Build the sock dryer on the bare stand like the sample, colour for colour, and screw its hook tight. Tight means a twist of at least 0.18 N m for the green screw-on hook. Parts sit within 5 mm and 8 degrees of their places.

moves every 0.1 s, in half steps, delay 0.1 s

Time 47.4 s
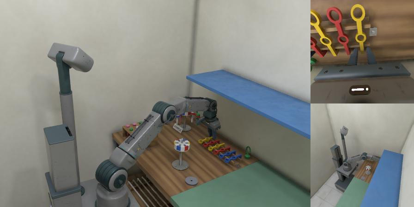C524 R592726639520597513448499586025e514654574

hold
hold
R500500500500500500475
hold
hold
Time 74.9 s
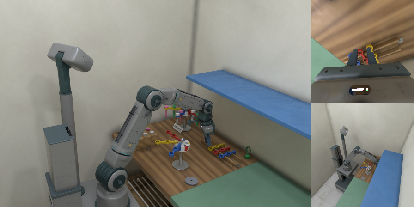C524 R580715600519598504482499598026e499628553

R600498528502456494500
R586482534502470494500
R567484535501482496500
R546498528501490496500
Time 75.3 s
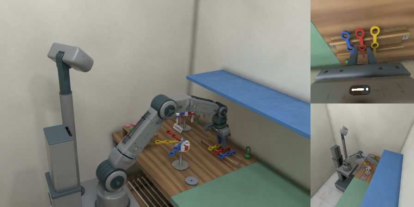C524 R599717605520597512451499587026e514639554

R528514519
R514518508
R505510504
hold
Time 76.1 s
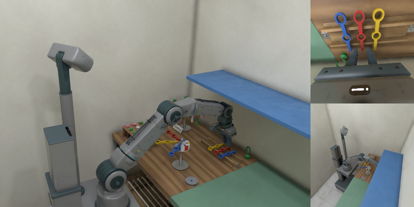C524 R606719609521597513448500585026e520646557

R512530508
R512536508
R508532507
R503522503
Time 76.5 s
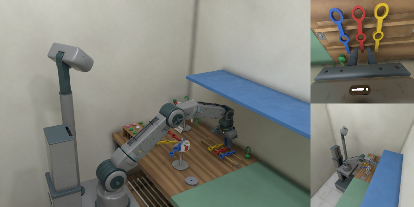C524 R609725611520597513448499585026e522650558

hold
R501504498
hold
R500500500500500500474
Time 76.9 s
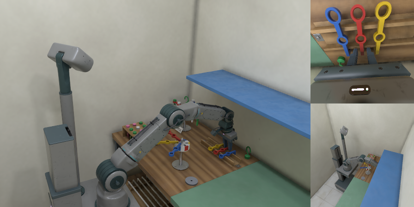C524 R609727611520597513448499585026e523651559

hold
hold
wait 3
R500486500
R498472499
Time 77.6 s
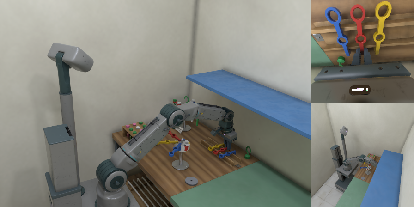C524 R609727611520597513448499585009e523651559

R495454496498498499500
R486450490498490501500
R468462476497476503500
R450480458494460505500
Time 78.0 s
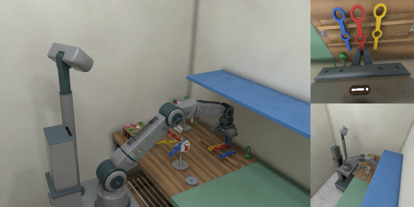C524 R608719610520597513445500584009e521648558

R438486435494454505500
R438482416494454505500
R448476401497462503500
R458472397497470503500
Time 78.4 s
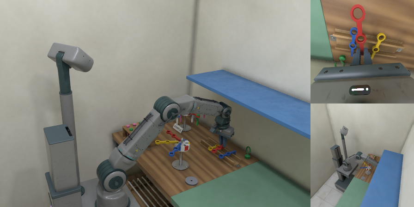C524 R596715598513598514423501564009e515636547

R467468396498478501500
R467464396498480501500
R455456407499472504500
R436452422499458504500
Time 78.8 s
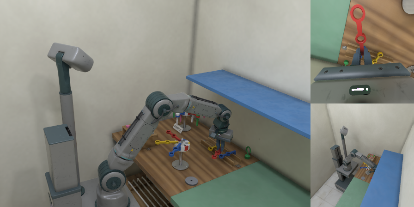C524 R589709577510598515413501549009e506626534

R418448448499444504500
R402448470499436504500
R398450492501432502500
R394454506503430503500
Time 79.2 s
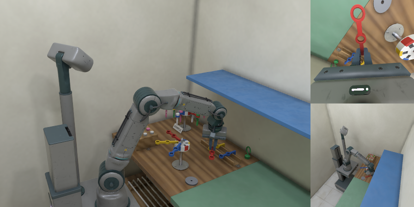C524 R573699566502598517401499516009e492618525

R395456514505430504500
R401460522507432504500
R416472523508442502500
R435488520506454502500
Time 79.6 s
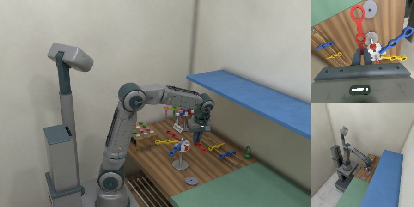C524 R552690568492598520405498468009e478613523

R461508511504472501500
R482518505502488501500
R495516503
hold
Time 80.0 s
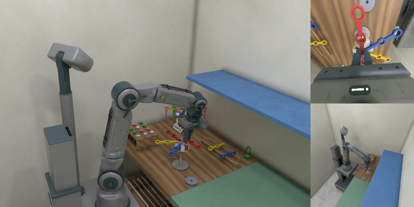C524 R543690571487597520415499448009e472612523

R502502501500500500500
hold
hold
R500502500
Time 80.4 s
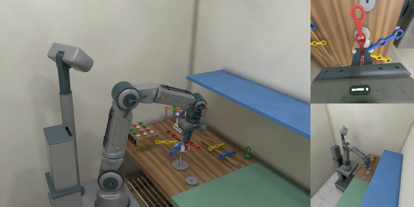C524 R543691571487597520415499447009e473612523

R500508500502500501500
R499510502
R500512500501502502500
R498512499
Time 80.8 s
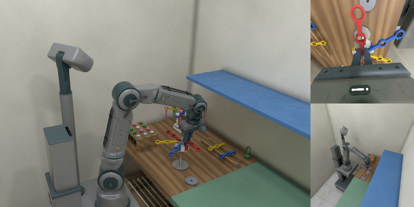C524 R543692571486597521415500448009e473612523

R500512500
R500512500
R500512500
R500512500
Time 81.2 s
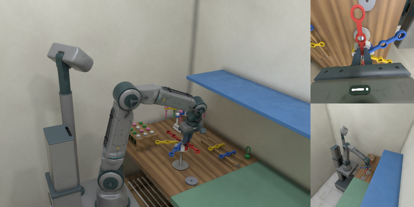C524 R543695571486597521414499448009e474613523

R500510500
R502512501
R502512501
R502512501
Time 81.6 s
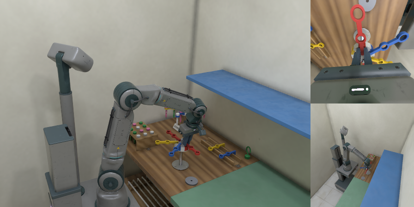C524 R543697571486597521414499448009e475613523

R502510501
hold
hold
R500500500
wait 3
R500500500500500500514
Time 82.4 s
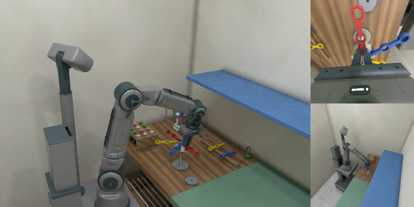C524 R543698571486597522414499448009e475613523

hold
hold
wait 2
R500490500
R502478501
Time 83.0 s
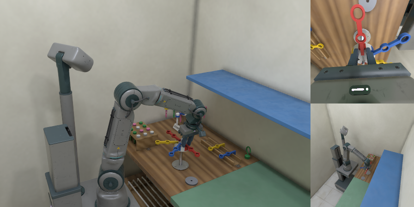C524 R543698571486597522414499448023e475613523

R508468502498504499500
R517464505498512499503
R536480511496526499500
R557504519494542500500
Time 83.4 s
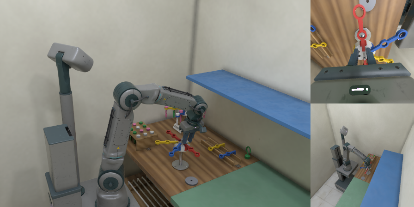C524 R544693571487597521413499451026e475613523

R575528527492556500500
R584540532492566498500
R588546535495570496500
R587552537495570496500
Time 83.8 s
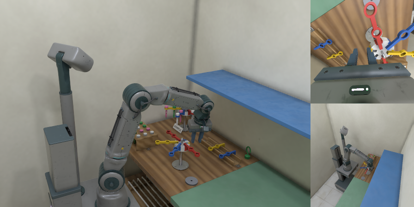C524 R558696576494598519401497485026e485616526

R587556537497570497500
R586560541499570496500
R586562541502570494500
R587562543504568495500
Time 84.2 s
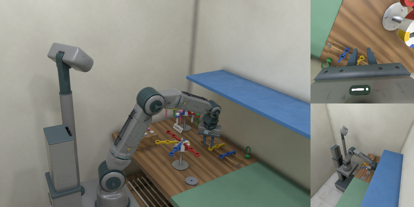C524 R575708584505599516406499534026e499622533

R591554544506568493500
R596544543506566493500
R594520541506556493500
R589494537506542495500
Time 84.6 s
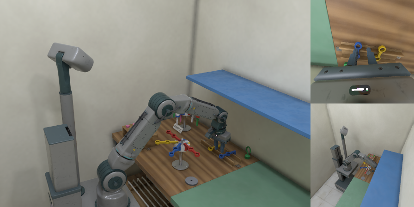C524 R594719592516598514432501573026e511632544

R573478528506524495500
R554480521
R536496513
R522512509500500500500
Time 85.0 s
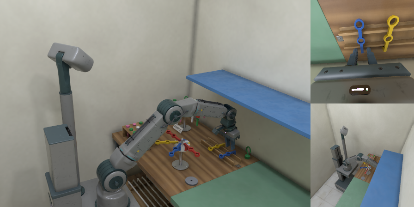C524 R609717598521597513448500585026e520643551

R511516505
hold
hold
R503506503
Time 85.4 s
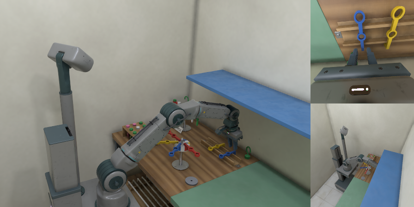C524 R612719600520597513448500585026e523646552

R508516507
R512530508
R512536508
R508530507
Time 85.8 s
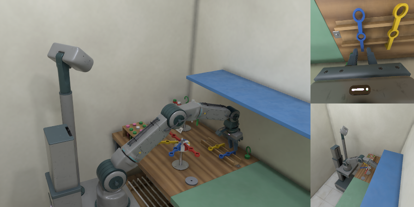C524 R613722601520597513448500585026e524649553

R503522503499500502500
R500510500
hold
hold
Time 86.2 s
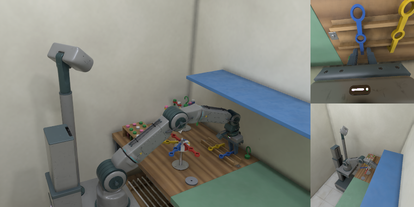C524 R615727601520597513448500585026e526652554

R500500500500500500474
hold
hold
hold
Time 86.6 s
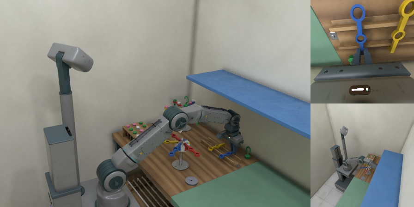C524 R615727601520597513448500585009e526652554

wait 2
R500488500
R498472499
R494454498500502500500
R482446497500504500500
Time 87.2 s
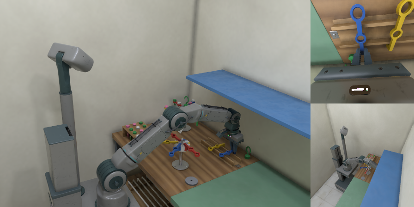C524 R614723601520597513448500585009e526651554

R457456491501510502500
R426472488501516504500
R404480492501518504500
R392478499501514504500
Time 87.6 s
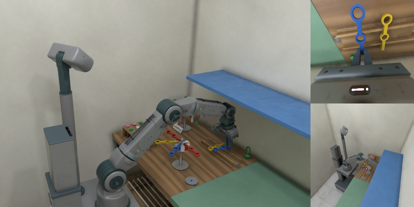C524 R604716600519597512455498589009e519642552

R389474508
R392472520
R395470531498496499500
R397466536
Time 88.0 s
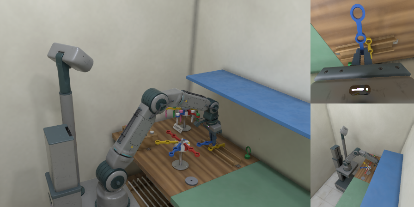C524 R582710602519598511459497591009e502628549

R405464530501508502500
R413464520502528507500
R429466506503548511500
R441470495502562515500
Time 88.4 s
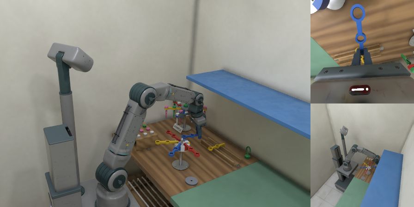C524 R563703608518598509470496595009e489621547

R458474485502568515500
R468478480500570513500
R473480477499570510500
R478482475499572510500
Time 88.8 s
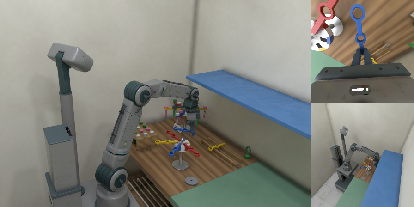C524 R555698605512599503517495598009e483619547

R483484474499572510500
R485484473497572510500
R485486473494570507500
R485484473494570505500
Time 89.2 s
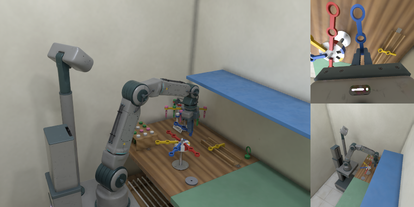C524 R551694599505600497563499578009e481618546

R485484473493570504500
R485484473493572504500
R485486474491572503500
R485484473489572501500
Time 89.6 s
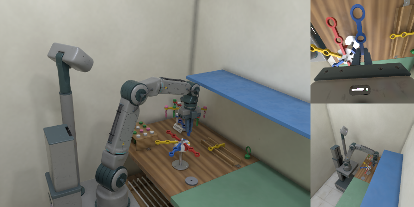C524 R548691594499599490592504538009e480618546

R485484473490570499500
R485484473488570498500
R485484473486570498500
R487486475487566496500
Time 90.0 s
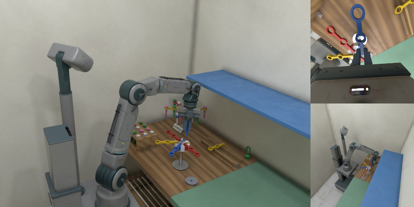C524 R545688588493598484599505489009e479618546

R487494479489554497500
R491504483490540497500
R497518491494524498500
R499524496498512499500
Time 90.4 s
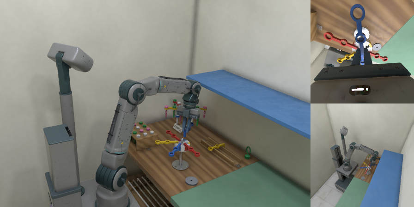C524 R543688585489597479589500455009e478617547

R501518498
R500508500
hold
hold
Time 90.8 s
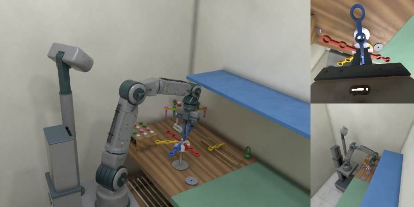C524 R543691584488597479588500452009e478618547

hold
R498504499498500499500
R499508498
R499510498499500502500
R500510500499502502500
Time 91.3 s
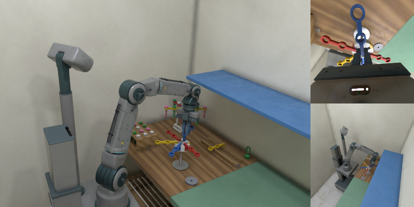C524 R542692584489597478588500452009e478618547

R500512500
R500512500
R500512500
R500512500
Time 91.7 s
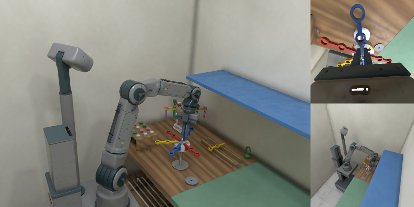C524 R542694584488597478588500452009e479618548

R500512500
R500512500
R500512500
R500510500
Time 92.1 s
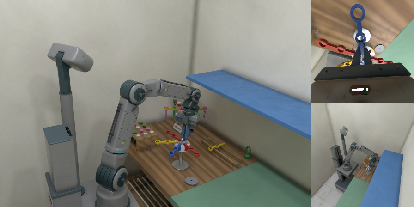C524 R542697584488597478588500452009e479618549

R500510500
R500508500
R500506500
hold
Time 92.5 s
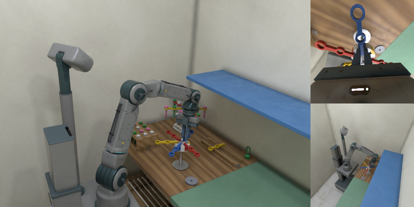C524 R542698584488597478588500452009e479619549

hold
R500502500500500500514
hold
hold
hold
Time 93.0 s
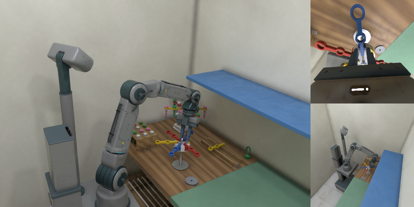C524 R542699584488597478588500452023e479619549

R501492498
R501480498
R504466495502496501500
R512454487502490501500
R530454471506476502503
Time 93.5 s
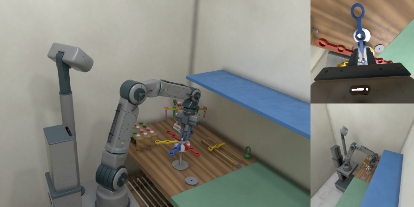C524 R542695584488597478588500452023e479618548

R549466450510458503500
R562482439511444503500
R566492441513436504500
R560500453511432503500
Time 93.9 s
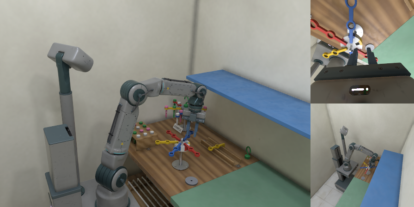C524 R551688575491598482597504477026e480617544

R554506466512430502500
R544514484511430499500
R539520497511432499500
R530528511509430498500
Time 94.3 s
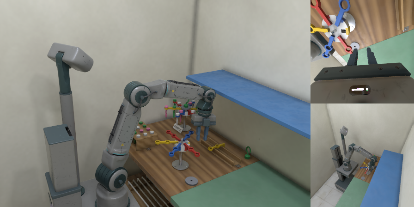C524 R562689568497599488597506525026e484617541

R524536524507430496500
R518542539507430496500
R510548551506430495500
R507554561506430493500
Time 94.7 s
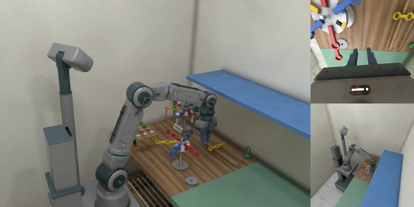C524 R567696572503600494574501568026e486618541

R501558571505432491500
R502558576503432490500
R509556580501430490500
R520548579501430490500
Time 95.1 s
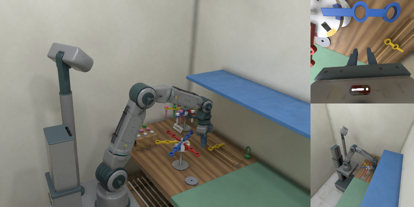C524 R568707586510600501533496594026e490621545

R534542581502432488500
R549530580500434487500
R566518578498438487500
R583502571498444487500
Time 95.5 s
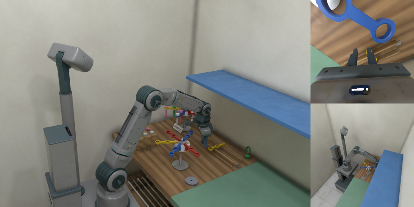C524 R575716602516599507485495599026e498626551

R592490561499454489500
R591486546498466491500
R579496534498478493500
R558510524499488496500
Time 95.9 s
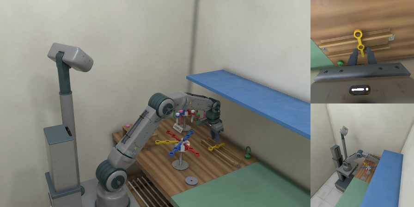C524 R592715615519597512453499588026e511638557

R533520514501494498500
R515518507
R505510504
hold
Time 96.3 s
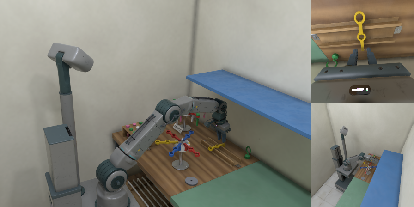C524 R601718618520597512448500585026e518646561

hold
hold
R504506501
R507516504
R512528508
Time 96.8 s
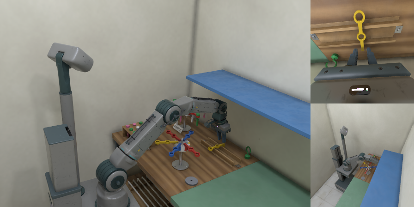C524 R601719619521597513448500585026e518647561

R514536508
R509532505
R504524501
hold
